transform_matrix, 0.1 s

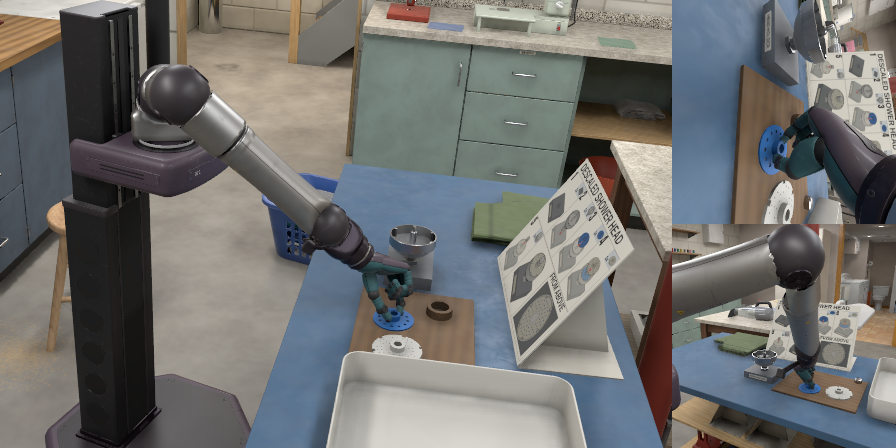R 615 -63 855, 45 -18 -88, 37 93 0, 9, tips 15 30 124, 15 64 125, 6 43 72, -10 40 64, -21 39 58. Base. Camera 984 -1379 1701, -32 84 -44, 92 39 7
matrix: -0.813 0.374 0.447 0.615 0.328 0.928 -0.178 -0.063 -0.481 0.002 -0.877 0.855; gripper: 0.009; thumb: 0.015 0.030 0.124; index: 0.015 0.064 0.125; middle: 0.006 0.043 0.072; ring: -0.010 0.040 0.064; little: -0.021 0.039 0.058
base: 0.000 0.000 0.000

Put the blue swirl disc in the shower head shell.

matrix: -0.813 0.374 0.447 0.615 0.329 0.928 -0.178 -0.063 -0.481 0.002 -0.877 0.870; gripper: 0.000; thumb: 0.017 0.047 0.118; index: 0.019 0.045 0.118; middle: 0.006 0.043 0.069; ring: -0.010 0.040 0.061; little: -0.020 0.039 0.056
